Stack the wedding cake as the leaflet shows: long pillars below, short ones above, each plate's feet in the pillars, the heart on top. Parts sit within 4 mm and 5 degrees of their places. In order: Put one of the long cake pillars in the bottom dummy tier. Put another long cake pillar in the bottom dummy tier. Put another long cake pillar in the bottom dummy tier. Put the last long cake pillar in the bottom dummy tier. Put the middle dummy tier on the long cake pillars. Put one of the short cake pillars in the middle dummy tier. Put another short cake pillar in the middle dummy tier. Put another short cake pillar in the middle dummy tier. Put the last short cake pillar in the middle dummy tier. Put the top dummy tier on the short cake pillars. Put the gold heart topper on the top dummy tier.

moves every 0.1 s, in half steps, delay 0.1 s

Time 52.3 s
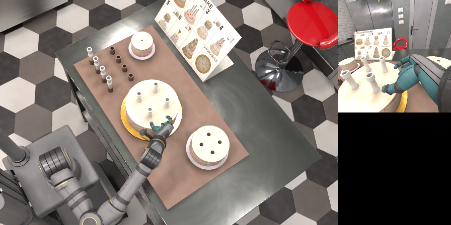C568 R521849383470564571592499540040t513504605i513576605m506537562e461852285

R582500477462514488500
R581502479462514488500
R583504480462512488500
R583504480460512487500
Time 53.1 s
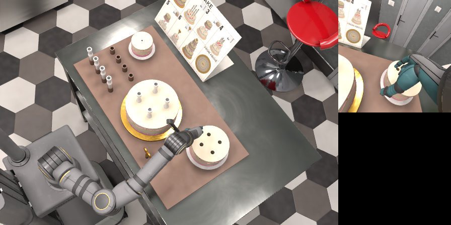C568 R553851373490593535597501525046t513500604i513579605m506537562e474831299

R581506479460514487500
R581506479462512488500
R572512481465510489500
R557522486474508491500
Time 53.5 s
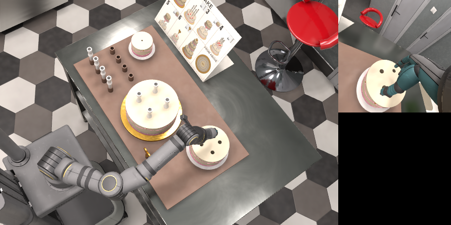C568 R568852368499599512598499518046t513500604i513579605m506537562e479825312

R536530492482506492500
R519528495489504495500
R507520499
R503512499
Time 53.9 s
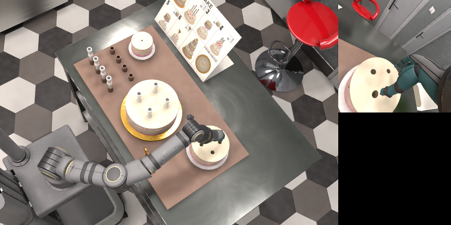C568 R575857367503600501599497515046t513500604i513579605m506537562e482825319

R500508500
hold
hold
hold
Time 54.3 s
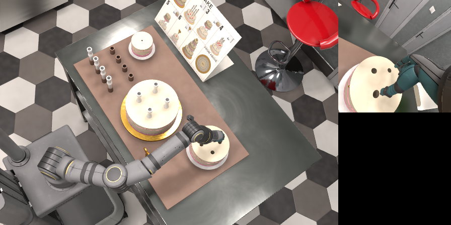C568 R575858366503600500599497515046t513500604i513579605m506537562e482826319

R500512500
R498526499
R499538497500498500500
R499542497
R501540498
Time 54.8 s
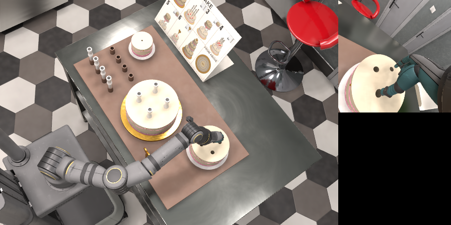C568 R575862366503600500599497515046t513500604i513579605m506537562e482827318

R500534500
R499520502
hold
R500502500
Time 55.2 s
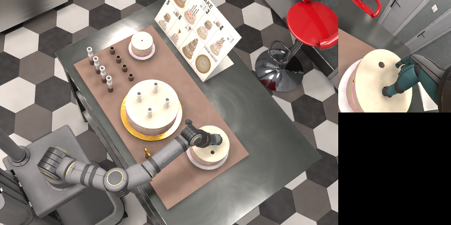C568 R575869366503600501599497516046t513500604i513579605m506537562e482829316

Rt500503500i500496500
Rt500505500i500494500
Rt500505500i500494500
Rt499500500i500494500
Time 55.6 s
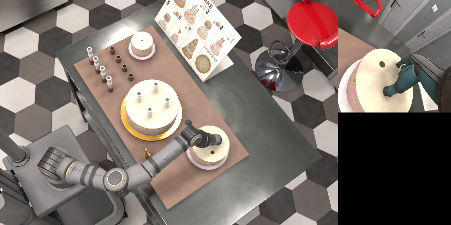C568 R575869366503600501599497516041t513502604i513575605m506537562e482829316

Rt500506501i500493501
Rt501517500i501483500m500500498
Rt502528497i502474497m500500497
Rt502529496i503472495
Rm500500497
Rm500500497
Rt501528496
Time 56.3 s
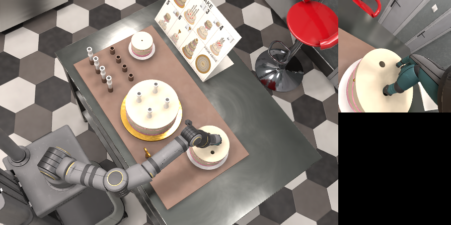C568 R575869366503600500599497515038t513504605i513573605m506537559e482829316

Rm500500497
hold
hold
R499486502m500501498
R499472502
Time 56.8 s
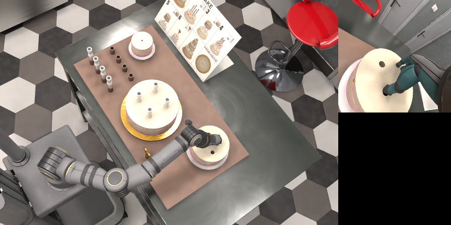C568 R575869366503600500599497515038t513504605i513573605m506537555e482829316

R499448502e499486508
R495428502e498482510
R489406506500502500500
R480398511500504500500
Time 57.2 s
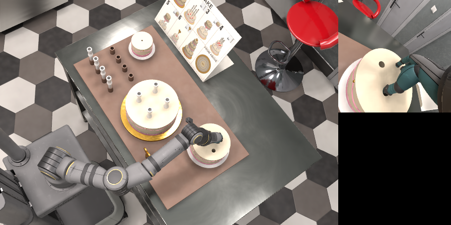C568 R574862367503600501599497516038t513504605i514573606m506538553e482827317

R470394519500504500500
R460400526500506500500
R450406535500508500500
R440414541500510500500
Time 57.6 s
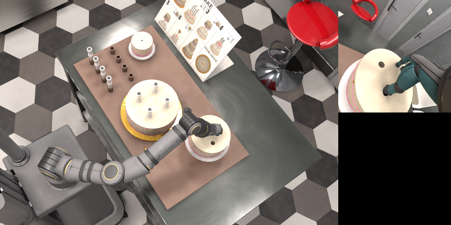C568 R570844369503600500599497513038t513504605i514573606m506538553e480819321

R429422547500510500500
R423430551500512500500
R419436554500512500500
R420438557500514500500
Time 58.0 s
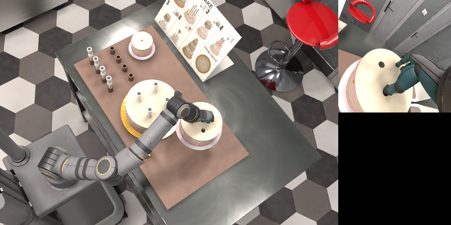C568 R558830378503600500600497506038t513504605i514573606m506538553e476811323

R420440557500512500500t503528496i500473495m500500499
R419440556501512503500
R419440554501512503500e481472538
R419440554500514500500
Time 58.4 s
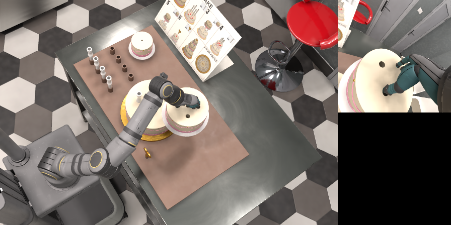C568 R543819388503600500600497498038t514504605i512573605m506538553e472803328

R419442556500514500500
R416448557500514500500
R415466559499512502500
R416488557500512500500t499528496i504473496e470476539
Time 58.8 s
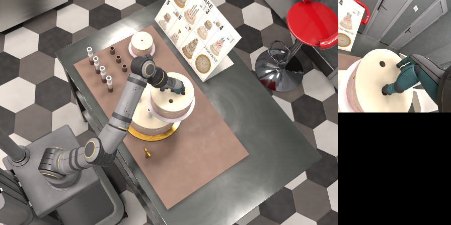C568 R528809398503600500599497489038t515504605i511573605m506538552e468798336

R431526548500512500500e477482518
R449554532500510500500e489492500
R472568518e503502488
R488560508
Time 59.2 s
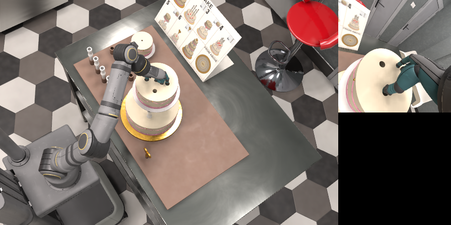C568 R515813408504600500598496481038t513504605i513573605m506538552e464795340

R495542502
R498526499
R501512498
R501504498
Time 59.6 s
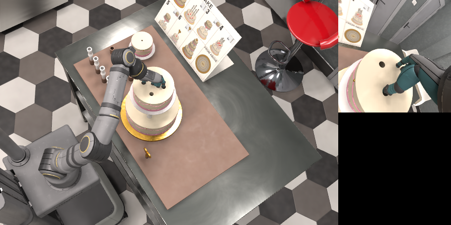C568 R513822409503600500598497481038t513504605i513573605m506538552e465796338

hold
hold
hold
hold
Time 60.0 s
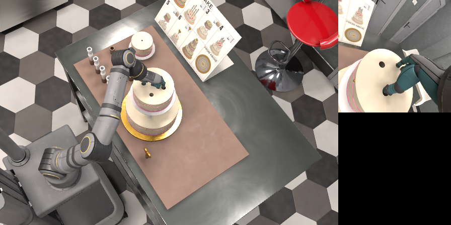C568 R513824409503600500598497481038t513504605i513573605m506538552e465796337

hold
hold
R499494497
hold
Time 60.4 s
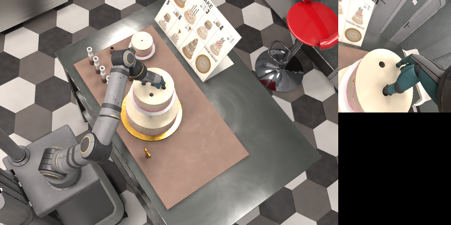C568 R513823409503600500598497481038t513504605i513573605m506538552e465796337

hold
R501496498
hold
hold
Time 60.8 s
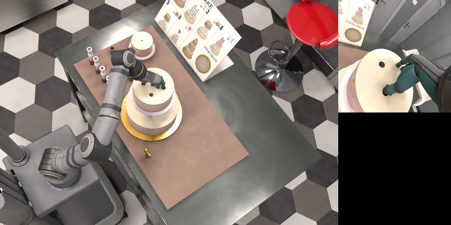C568 R513823409503600500598497481038t513504605i513573605m506538552e465796337

R501500498
R503504499
R503508499
R503508499
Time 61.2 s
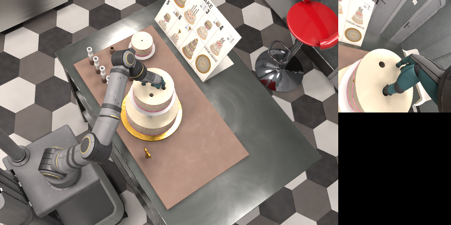C568 R513824409503600500598497481038t513504605i513573605m506538552e465796337

R501508498
R499508497
R499508497
R498508499
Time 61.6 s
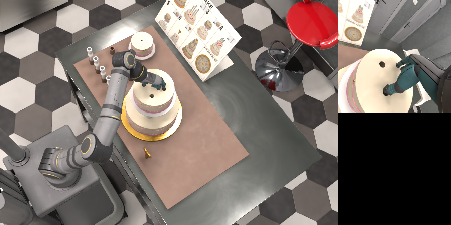C568 R513827409503600500598497481038t513504605i513573605m506538552e466797336

R500508500
R500506500
hold
R501496498
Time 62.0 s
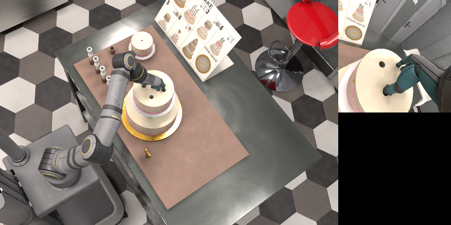C568 R513829409503600500598497481038t513504605i513573605m506538552e466797336

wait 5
R501500498t500521498i502479498
Rt500507500i501493500
Rt500499500i500501500
Rt500499500
Rt500499500i500502500
Rt500498500i500502500
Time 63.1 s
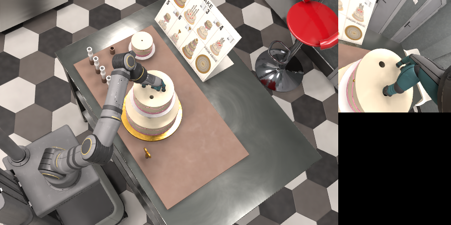C568 R513829408503600500598497481043t513501604i513576605m506538552e466797336

Rt500497500i500503500
Ri500503500
R500496500t500499500m500499504
R500482500m500499505
R497466501502500501500m500500505
R489448504506498501500m500500504
R479440508513494501500
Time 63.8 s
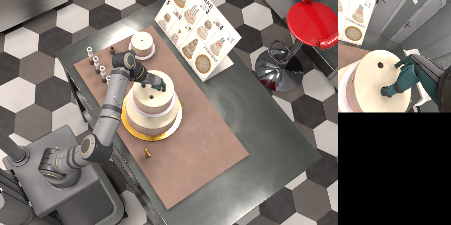C568 R513826409503600500598497481046t513499604i513579605m506537557e465796337

R462456516523490502500m500500503
R450482524531486503500m500500503
R440502526536484503500
R439508530537482501500
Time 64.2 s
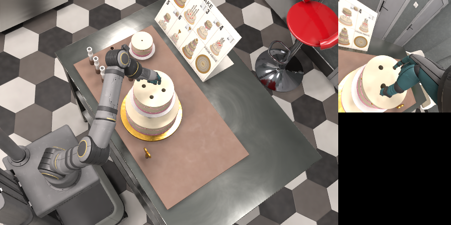C568 R505818413501599516599501488046t513499604i513579605m506537561e464795331

R437506529539482502500
R437506529539482502500
R437506529538484504500
R439508530538484504500
